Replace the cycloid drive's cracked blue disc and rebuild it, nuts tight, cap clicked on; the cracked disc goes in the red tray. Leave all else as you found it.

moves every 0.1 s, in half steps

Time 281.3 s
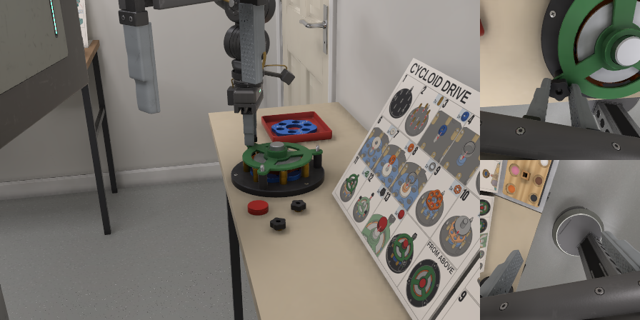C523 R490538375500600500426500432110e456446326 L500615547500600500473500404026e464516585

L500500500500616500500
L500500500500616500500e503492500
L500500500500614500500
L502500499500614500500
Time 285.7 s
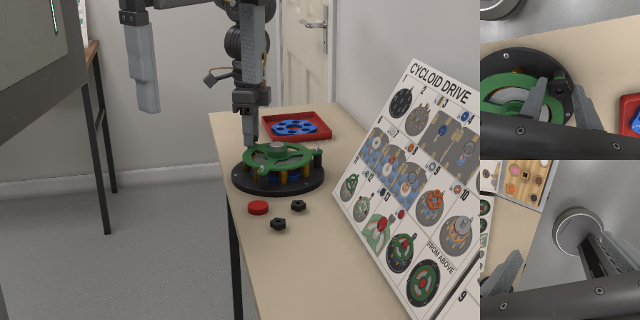C523 R490538375500600500426500432110e456445326 L501615547500600500527500596036e463518585

hold
hold
hold
L499500498500508500500
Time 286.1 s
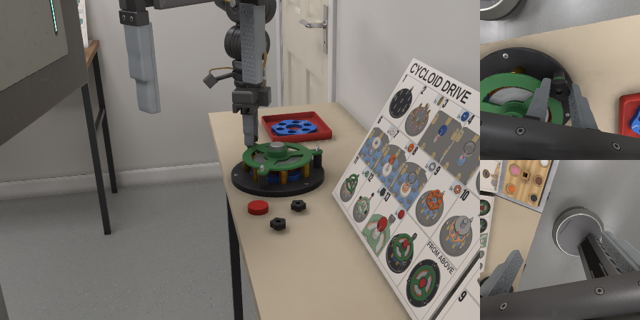C523 R490538375500600500426500432110e456445326 L501615547500600500527499596026e463518585

L500500497498546501500e503494500
L500500497500588500500
L500500497500612500500
L500500497500616500500
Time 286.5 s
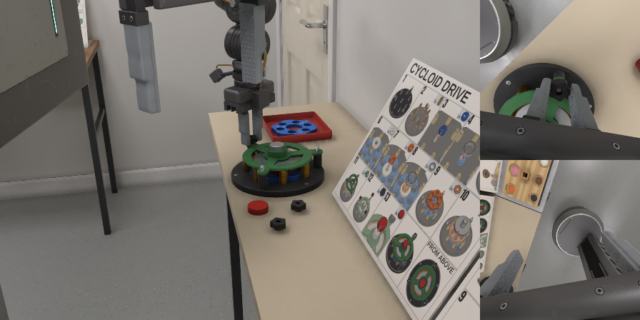C523 R490538375500600500426500432110e456445326 L501615547500600500579500561026e463518585

L499500498500614500500e500496500
L499500498500616500500
L499500498500616500500
L499500498500616500500
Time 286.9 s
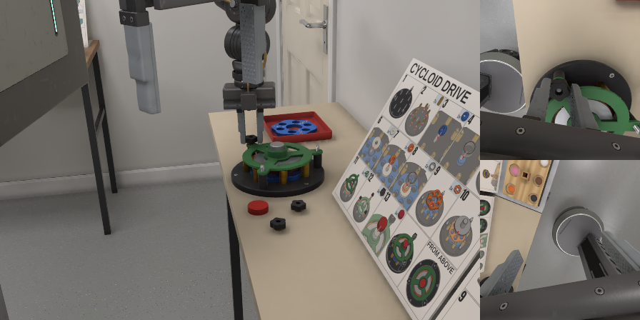C523 R490538375500600500426500432110e456445326 L501615547500600500599500483026e463518585

L499500498500616500500e506494498
L499500498500616500500
L500500500500614500500
L500500500500616500500
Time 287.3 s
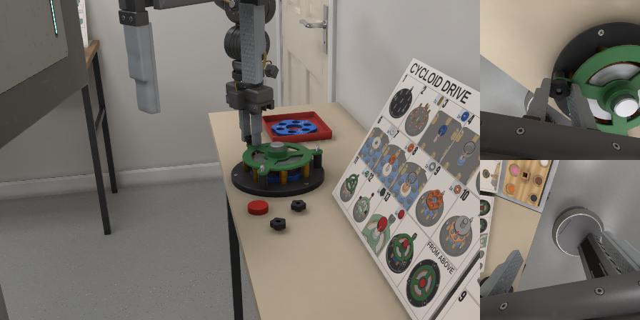C523 R490538375500600500426500432110e456446326 L501615547500600500553500415026e464517585

L500500500500614500500
L500500500500614500500e504492499
L500500500500616500500
L500500500502616499500
